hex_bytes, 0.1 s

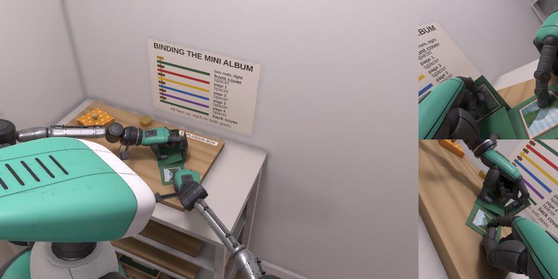R -68 911 769, -6 96 28, -18 -28 94, 0, tips 32 78 94, 29 110 121, 6 40 64, -10 38 59, -22 38 54. L -98 875 910, 53 84 10, -83 54 -15, 34, tips 16 -13 110, 15 -81 110, 6 -44 74, -10 -40 66, -21 -39 59. Base. Camera 925, 2 66 75, 100 -2 0

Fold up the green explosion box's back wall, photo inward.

800800800800800800FFF800800800800800800800800800800800800800800800800800800800800800A56800800800800800800800800800800800800800800800800800800
